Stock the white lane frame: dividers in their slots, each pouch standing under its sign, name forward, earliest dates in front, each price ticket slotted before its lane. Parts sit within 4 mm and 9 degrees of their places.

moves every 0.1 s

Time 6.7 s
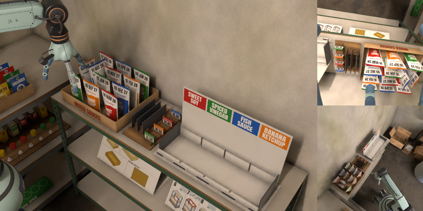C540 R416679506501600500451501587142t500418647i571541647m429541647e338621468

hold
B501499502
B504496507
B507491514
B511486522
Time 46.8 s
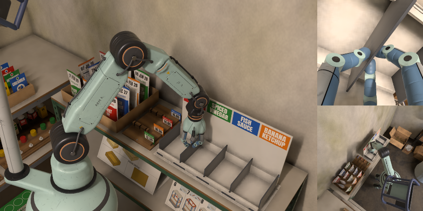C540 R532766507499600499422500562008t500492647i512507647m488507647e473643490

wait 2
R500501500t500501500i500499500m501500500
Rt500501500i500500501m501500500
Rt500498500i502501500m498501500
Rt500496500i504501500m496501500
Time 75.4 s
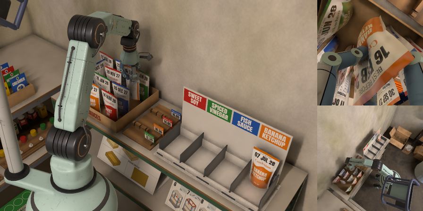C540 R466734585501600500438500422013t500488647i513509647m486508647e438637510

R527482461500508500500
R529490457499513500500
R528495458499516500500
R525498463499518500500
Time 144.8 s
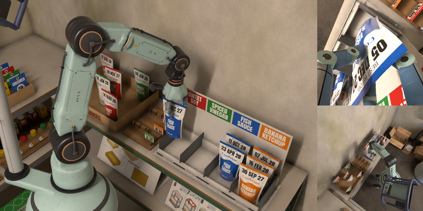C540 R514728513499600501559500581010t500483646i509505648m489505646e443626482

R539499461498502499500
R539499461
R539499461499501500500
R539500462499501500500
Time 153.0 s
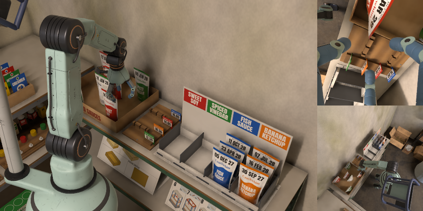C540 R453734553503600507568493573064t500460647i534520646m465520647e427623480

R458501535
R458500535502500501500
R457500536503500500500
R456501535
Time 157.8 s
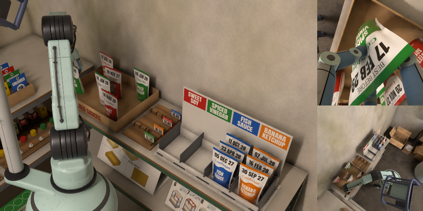C540 R394735600502599514568488572010t500486647i509507647m488507646e413639516

R506445495
R510446492
R515449489
R519454485
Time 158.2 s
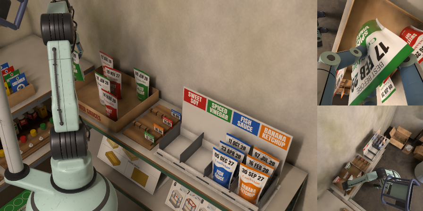C540 R399712596502599514568488572010t500487647i509507647m488507646e416632506

R524462480
R530471475
R536481471
R540492467499499500500
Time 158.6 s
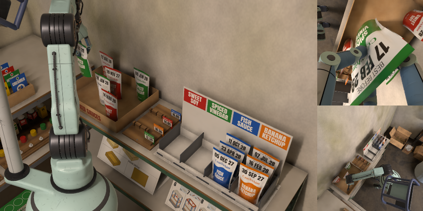C540 R413701584502599514568488573010t500487647i509507647m488507646e421626493

R542499466
R543502467
R545503469500499499500
R545503470
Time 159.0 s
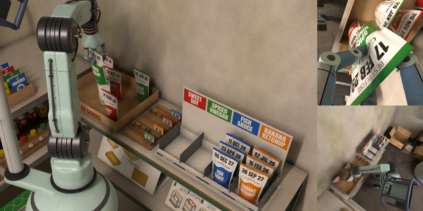C540 R432702570502599514567488574010t500487647i509507647m488507646e424622478

R547503470
R547503471
R547503472500499499500
R547503473
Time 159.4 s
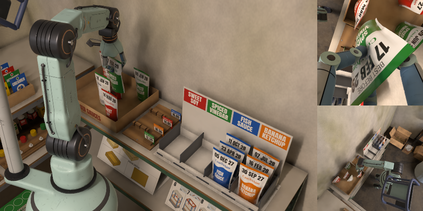C540 R453704557502599515566488574010t500487647i509507647m488507646e423621470

R548503473
R548503473499499499500
R548503474
R548503474500499499500
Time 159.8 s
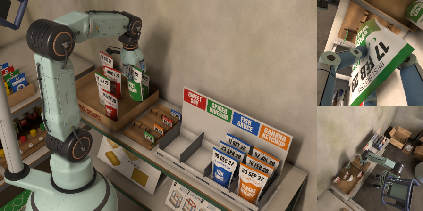C540 R474705545502599514565488575010t500487647i509507647m488507646e422621469

R549503474
R549503475
R550504475500499499500
R550505475
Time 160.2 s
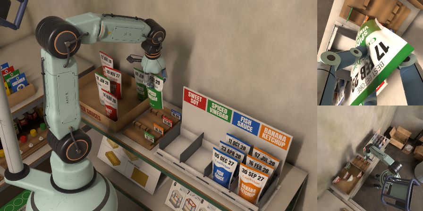C540 R495707533502599515564487576010t500487647i509507647m488507646e426621474

R549505475
R550507475499499499500
R549509476
R549511476
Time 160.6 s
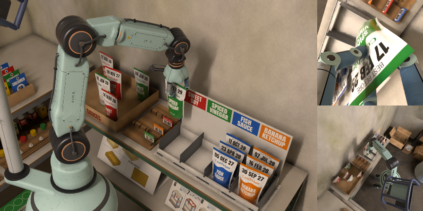C540 R516711522502599515563488577010t500487647i509507647m488507646e437624479

R547515476500500499500
R546518476
R544522477
R542528478
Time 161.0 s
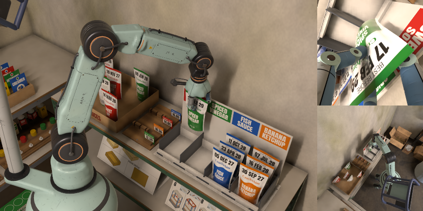C540 R536719511502599515563487577010t500487647i509507647m488507646e453629481

R538534481
R532539484
R524543488
R515544492
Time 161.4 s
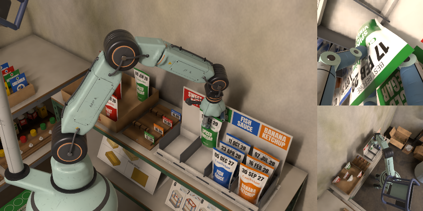C540 R548737505502599515563488577010t500487647i509507647m488507646e469637481

R508538496
R503526499
R500515500
hold
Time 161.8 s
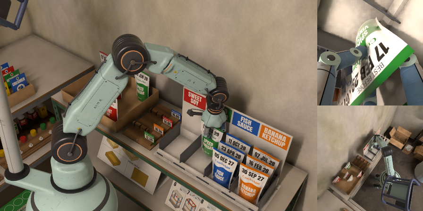C540 R550748504502599515562487577010t500487647i509507647m488507646e475641482

hold
hold
hold
hold
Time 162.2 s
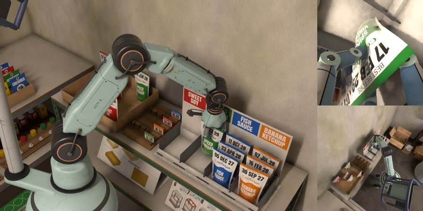C540 R550747504502599515562487577010t500487647i509507647m488507646e475641482

hold
hold
hold
hold
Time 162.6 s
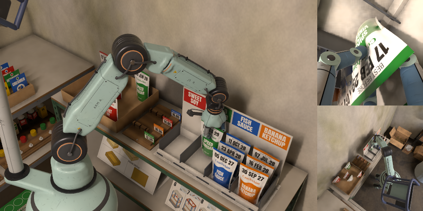C540 R550747504502599515562487577010t500487647i509507647m488507646e475641482

hold
hold
R500501501500499500500
R500503502
R501504502500499500500
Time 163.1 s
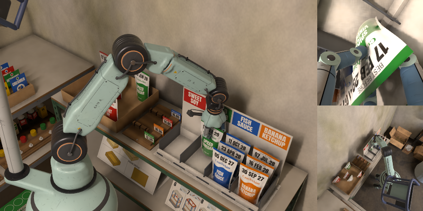C540 R550748504502599514562487578010t500487647i509507647m488507646e475641482

R501505501
R500507500
R499508500
R500507500
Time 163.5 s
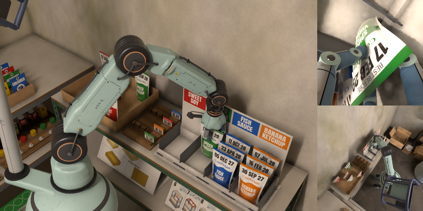C540 R550751505502599515561487578010t500487647i509507647m488507646e477643483

R500505500
hold
R500500499
R500500499
hold
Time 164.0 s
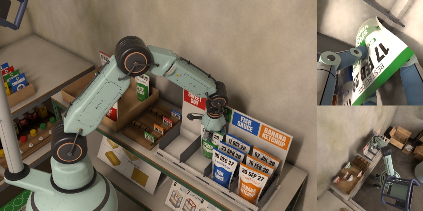C540 R550753504502599515561487578009t500487647i509507647m488507646e477643483

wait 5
R500500500t500505497i494495496m505496497
Rt500496499i503500498m497501499
Rt500481500i517508500m485509501
Rt500476500i524512500m478512501
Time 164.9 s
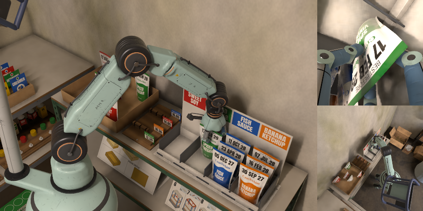C540 R550753504502599515561487578029t500475647i517511646m481511646e477643483

Rt500478499i522512500m480511500
Rt500489500m489506500
Rt500497500i506503500
hold
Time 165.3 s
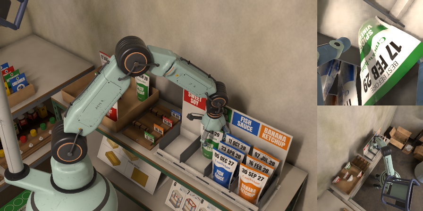C540 R550753504502599515561487578064t500460647i535520646m466520647e477643483

R500498500
R500492500
R500482500
R499470501i499499500
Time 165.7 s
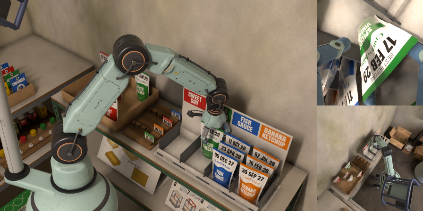C540 R550747504502599514561487578064t500460647i535520647m466520647e476642483

R496461502
R488458504
R477462506
R465473510
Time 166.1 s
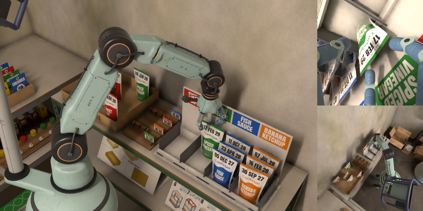C540 R542730507503599515561487578063t500460647i534520647m466520647e465634481

R458484513
R454494517499500501500
R453500521
R456503527498500501500
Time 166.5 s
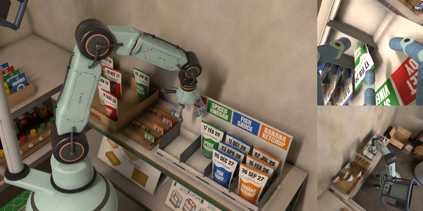C540 R523728515503599513562488578063t500460647i534520647m466520647e450627481

R461503533498501501500
R465504539498501501500
R468504542
R471503544499500501500
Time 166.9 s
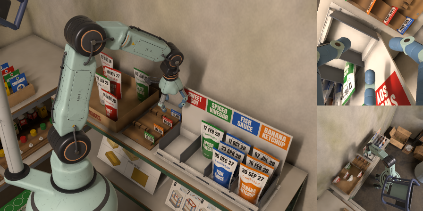C540 R507730532502599510562491578063t500460647i534520647m466520647e443626484

R474503545499500501500
R476503547499501500500
R478503547498501500500
R479503547
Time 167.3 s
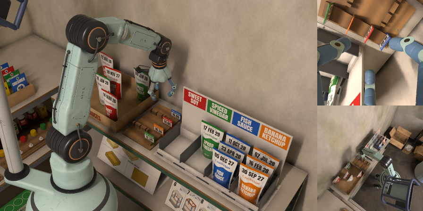C540 R497731553502600507563493577063t500460647i534520647m466520647e443628491

R479503548499500501500
R479503549499501501500
R480504549499501501500
R480504548499500501500
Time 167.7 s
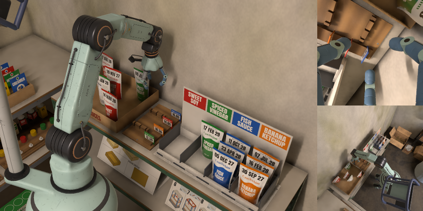C540 R488732574501600504564496577063t500460647i534520647m466520647e445634503

R480503548499500500500
R480503548
R480503547500500500500
R482503542
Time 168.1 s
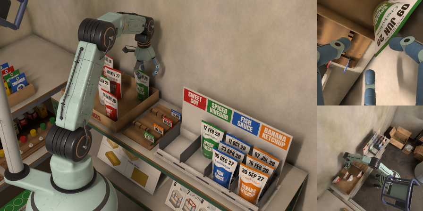C540 R480733595501600503564497577063t500460647i534520647m466520647e445643517

R486503535
R491502523
R494501513
hold
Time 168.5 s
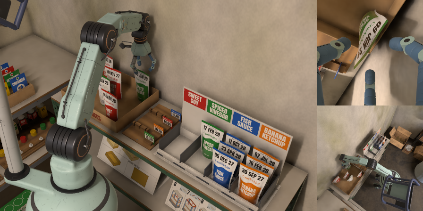C540 R476734604501600503564497577063t500460647i534520647m466520647e445649524

R500500501
hold
hold
R500505500499501500500t500505500i495498500m505498500
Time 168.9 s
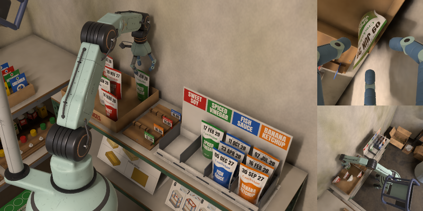C540 R476734604501600503564497576063t500460647i534520647m466520647e445650524

R499511501499502501500
R499520501500502501500t500506500i495497500m505497500
R500527500t500506500i496497500m504497500
R500531500t500506500i496497500m504497500
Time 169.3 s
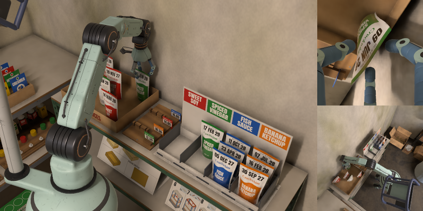C540 R476744605501600503566498575049t500468647i528516647m472516647e445652527

R500530500t500506500i496497500m504497500
R500523500t500506500i495497500m505497500
R500515500t500506500i495498500m505498500
R500506500t500506500i495498500m505498500
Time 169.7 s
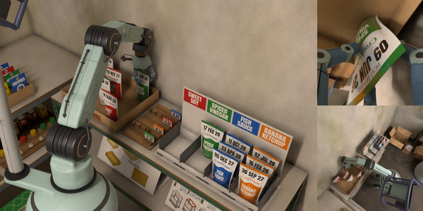C540 R476753605500600503566498575035t500476647i523513647m477513647e446655529

Rt500505500i495497500m505497500
R500500500t500506500i495497500m505497500
Rt500506500i495497500m505497500
Rt500506499i495497499m505497499
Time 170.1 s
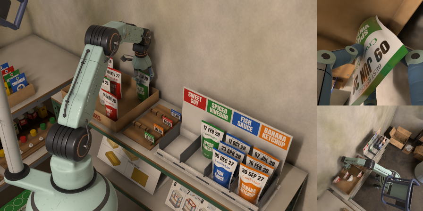C540 R476753605501600503566498575026t500481648i519511648m481511648e447655529

Rt500507499i494496499m506496499
Rt500507499i494496499m506496499
Rt500507499i494496499m506496499
Rt500502499i493496499m507496499
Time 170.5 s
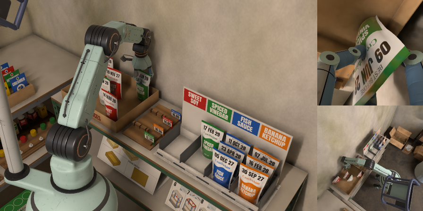C540 R476753605501600503566498575021t500485648i517510648m483510648e447655529

Rt500504498i495497497m505497497
Rt500508496i490494495m510494495
Rt500510496i490494494
Ri491494496m509495496
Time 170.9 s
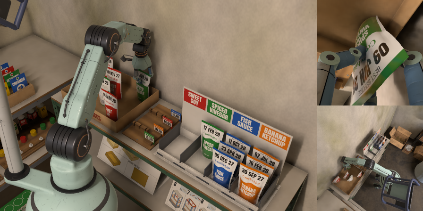C540 R476753605501600503566498575014t500487647i514509647m487508646e447655529

Ri492495496
hold
hold
R500492500
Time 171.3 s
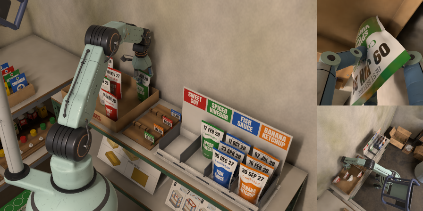C540 R476753605501600503566498575013t500487647i514508647m488508646e447655529

R500483500
R500470500
R501460498
R505459490
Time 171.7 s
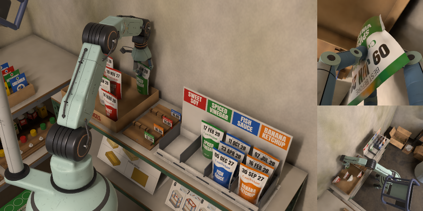C540 R476739604501600503566497575013t500487647i514508647m488509646e445652526

R509465479
R515475466
R519482456
R521490451
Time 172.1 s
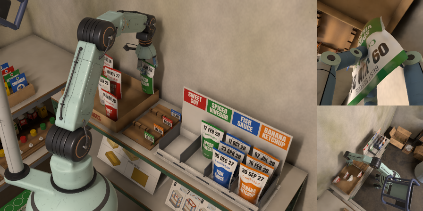C540 R483729588501600503566497575013t500487647i514508646m488509646e445641514

R521495450
R522497450499499500500
R522497450
R522498450
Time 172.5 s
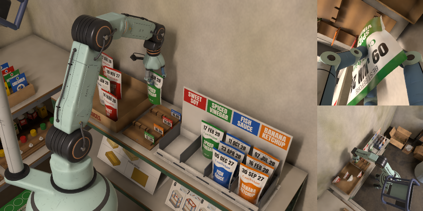C540 R493728566500600503565497576013t500487647i514508646m488509646e445633501

R522498450
R522498449499499500500
R522498449
R522498450
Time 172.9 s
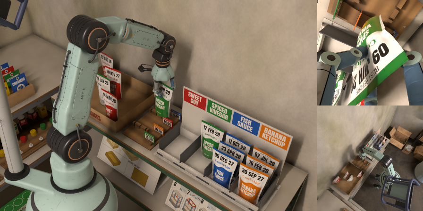C540 R502728543500600503565498576013t500487647i514508646m488509646e443628491

R522498450
R523498451500499499500
R526498451
R529497454499499500500
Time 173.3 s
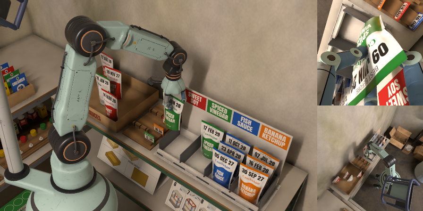C540 R512727521501600504564497577013t500487647i513508646m488509646e443626484

R533498457
R538498461
R542498465
R544500468499499499500
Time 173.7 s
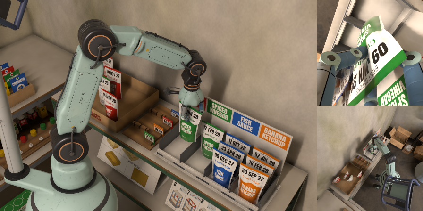C540 R529727505500600503563498577012t500487647i513508646m488509646e451628481

R541503470
R532513476
R522525484
R512535492
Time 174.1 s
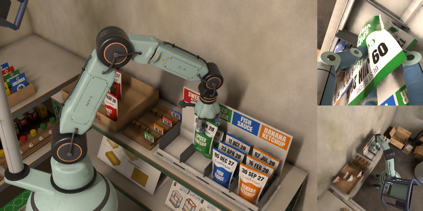C540 R542734495500600502563498578012t500487647i513508646m488509646e463633480

R504540497
R500534500
R499522500
R499509500
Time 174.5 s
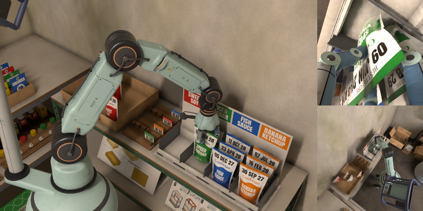C540 R542747495501600502563498578012t500487647i513508646m489509646e470637481

hold
hold
R500499500
hold
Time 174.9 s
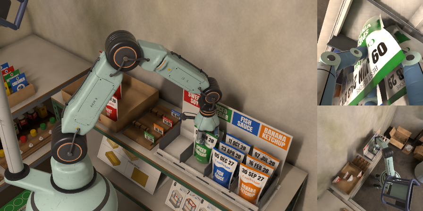C540 R542747495501600502563498578012t500487647i513508646m489509646e470637482

hold
hold
hold
hold
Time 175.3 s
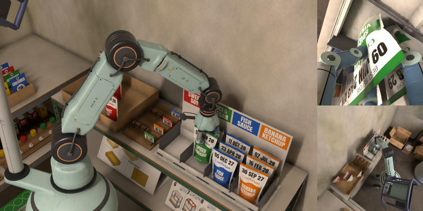C540 R542747495501600502563498578012t500487647i513508646m489509646e470637482

hold
hold
R502501500500501500500
R503502501500502500500
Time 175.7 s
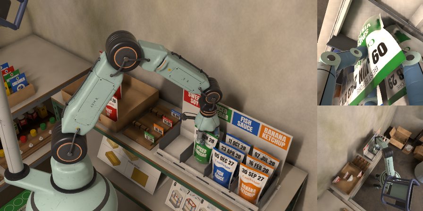C540 R542748495501600502563498578012t500487647i513508646m489509646e470638482

R503504501500502500500
R503505501
R502507500
R500508500
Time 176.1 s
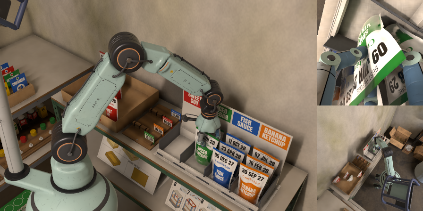C540 R543751495501600502564498576012t500487647i513508646m489509646e472639482

R500507500
R500505500
hold
hold
